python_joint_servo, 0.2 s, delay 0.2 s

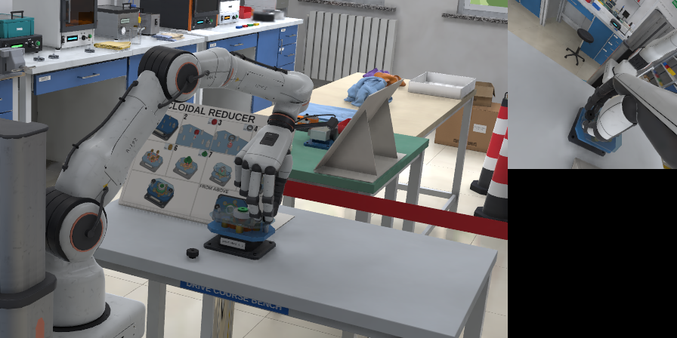R joints 18 37 68 -66 143 109, 545 -210 949, -1 0 -100, -100 6 1, 26, tips 21 40 176, 34 86 179, 9 90 178, -14 57 94, -30 56 85. Torso joints 436. Base. Camera -1169 -853 1565, 89 36 -27, 39 -92 7
arm.servo_j([0.307, 0.652, 1.196, -1.144, 2.498, 1.905])
arm.gripper.move(0.026)
arm.move_thumb(0.021, 0.040, 0.176)
arm.move_index(0.034, 0.086, 0.179)
arm.move_middle(0.009, 0.090, 0.178)
arm.move_ring(-0.014, 0.057, 0.094)
arm.move_little(-0.030, 0.056, 0.085)
torso.move(0.436)
base.move(0.000, 0.000, 0.000)

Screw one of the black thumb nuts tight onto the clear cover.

arm.servo_j([0.363, 0.691, 1.132, -1.070, 2.589, 2.059])
arm.gripper.move(0.001)
arm.move_thumb(0.025, 0.077, 0.163)
arm.move_index(0.031, 0.069, 0.172)
arm.move_middle(0.008, 0.070, 0.170)
arm.move_ring(-0.014, 0.057, 0.087)
arm.move_little(-0.029, 0.057, 0.078)
